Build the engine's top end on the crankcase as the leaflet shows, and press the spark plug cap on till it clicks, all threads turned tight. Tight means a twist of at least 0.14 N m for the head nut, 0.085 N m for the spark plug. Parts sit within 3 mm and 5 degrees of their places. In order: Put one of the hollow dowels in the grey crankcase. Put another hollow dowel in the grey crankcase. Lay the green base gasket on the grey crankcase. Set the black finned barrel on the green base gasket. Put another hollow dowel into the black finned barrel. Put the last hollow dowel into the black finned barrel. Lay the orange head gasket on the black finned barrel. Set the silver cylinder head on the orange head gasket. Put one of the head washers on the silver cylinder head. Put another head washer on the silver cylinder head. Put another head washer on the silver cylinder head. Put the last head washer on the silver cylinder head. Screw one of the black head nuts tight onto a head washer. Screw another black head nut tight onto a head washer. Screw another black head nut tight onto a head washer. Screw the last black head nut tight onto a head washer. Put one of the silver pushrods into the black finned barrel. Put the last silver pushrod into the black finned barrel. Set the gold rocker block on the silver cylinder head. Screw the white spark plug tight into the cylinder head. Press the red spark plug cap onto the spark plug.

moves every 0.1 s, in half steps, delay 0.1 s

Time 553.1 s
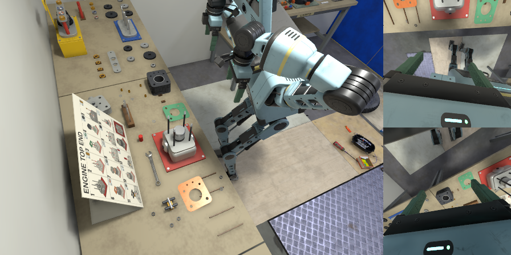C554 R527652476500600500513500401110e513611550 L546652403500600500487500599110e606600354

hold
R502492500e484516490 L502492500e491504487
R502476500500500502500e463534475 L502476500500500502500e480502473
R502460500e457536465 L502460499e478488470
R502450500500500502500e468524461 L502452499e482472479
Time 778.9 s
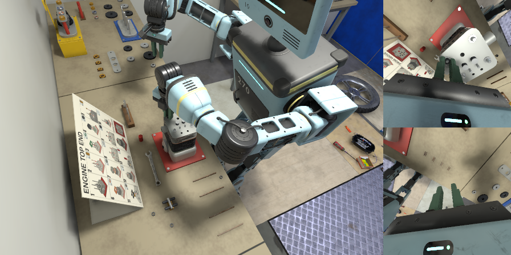C554 R471668466500600500407500537021e495636535 L487684392500600500570500429012e536633333

L500500500500620502500
L500500500500620502500
L500500500500620500500
L500500500500620500500
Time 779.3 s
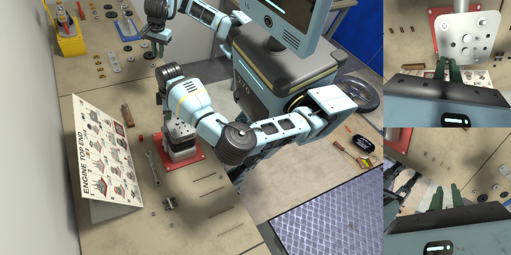C554 R471668466500600500407500537021e495636535 L487684392500600500488500401012e536635333

L500500500500618502500
L500500500500620502500
L500500500500620500500
L500500500500620500500
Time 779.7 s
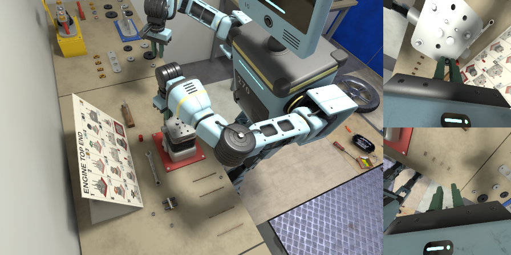C554 R471668466500600500407500537021e495636535 L487684392499600500422500437012e536637332

L500500500500620500500
L500500500500620502500
L500500500500620502500
L500500500500620500500
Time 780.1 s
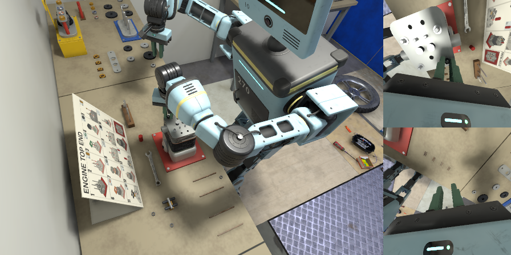C554 R471668466500600500407500537021e495636535 L487684392500600500405500532012e536638333

L500500500500618500500
L500500500500620502500
L500500500500620502500
L500500500500620502500
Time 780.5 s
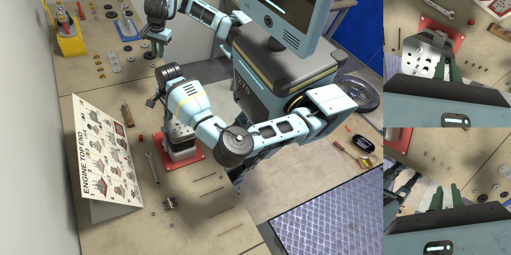C554 R471668466500600500407500537021e495636535 L487684392500600500455500589012e536639333

L500500500500618500500
L500500500500610500500
L500500500500570500500
hold
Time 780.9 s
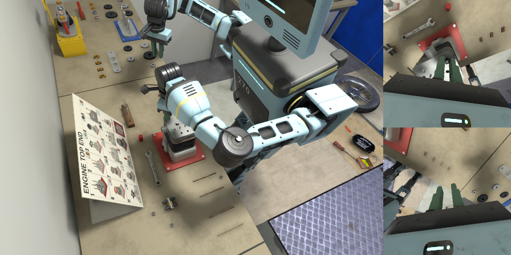C554 R471668466500600500407500537021e495636535 L487684392500600500534500594012e535640333

hold
hold
L500500500500500500510
L500500500500500500508
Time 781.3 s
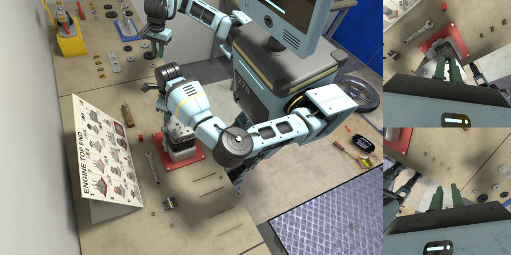C554 R471668466500600500407500537021e495636535 L487684392500600500538500593019e535640333

hold
hold
L500500500500478500500
L500500500500440500500
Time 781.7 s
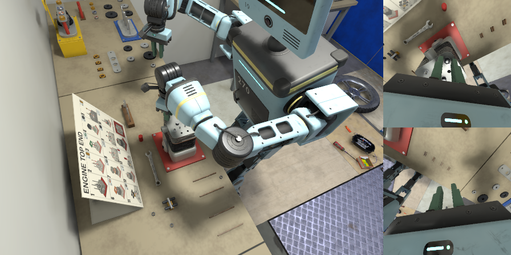C554 R471668466500600500407500537021e495636535 L487684392500600500532500595020e535640333

L500500500500408500500
L500500500500392500500e500490498
L500500500500384500500
L500500500500380498500
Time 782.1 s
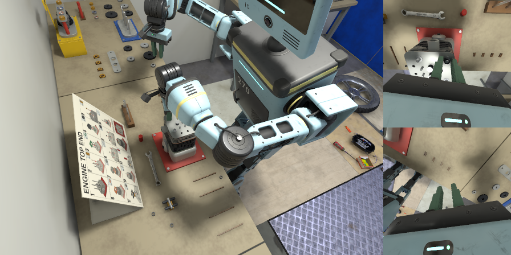C554 R471668466500600500407500537021e495637534 L487684392500600500458500591020e535639333

L500500500500380498500
L500500500500380500500
L500500500500380500500
L500500500502380500500
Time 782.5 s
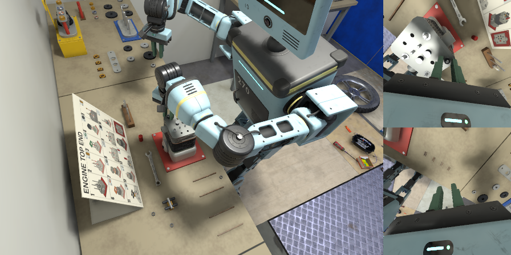C554 R471668466500600500407500537021e495637535 L487684392500600500403500525020e536638333

L500500500502380500500
L500500500500380498500
L500500500500380498500e502488500
L500500500500380500500
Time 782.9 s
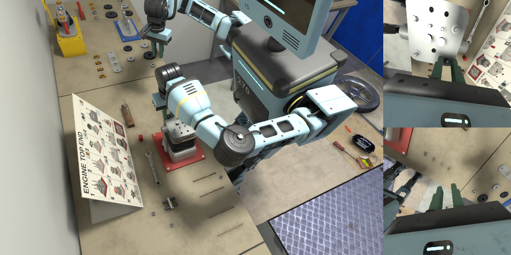C554 R471668466500600500407500537021e495636535 L487684392500600500420500440020e536637332

L500498500500380500500
L500502500500382498500
L500500500500382498500
L500500500500380500500
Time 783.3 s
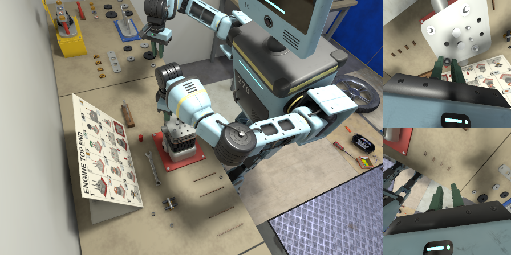C554 R471668466500600500407500537021e495636535 L487684392500600500496500400020e536635333

L500498500500380500500
L500500500500380500500
L500500500500380500500e502486500
L500500500500380498500
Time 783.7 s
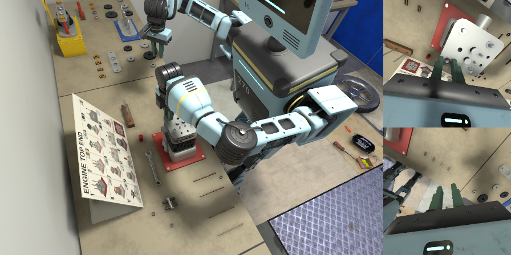C554 R471668466500600500407500537021e495636535 L487684392499600500575500434020e536633333

L500500500502382499500
L500500500500382500500
L500500500500408500480
L500500502500456500500
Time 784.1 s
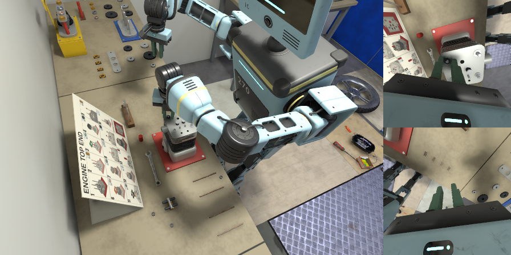C554 R471668466500600500407500537021e495636535 L487684392499600500600501503020e536632333

L500500500
hold
L500500500500522500500
L500500500500558500500
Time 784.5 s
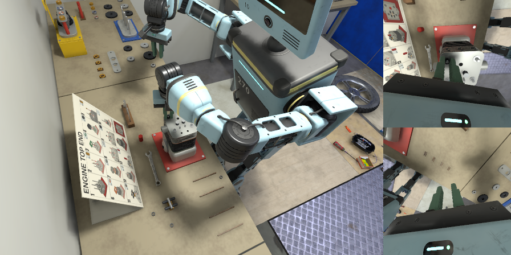C554 R471668466500600500407500537021e495636535 L487684392499600500600501508012e536631333

L500500500500590500500
L500500500500610500500
L500500500500618500500
L500500500500618502500
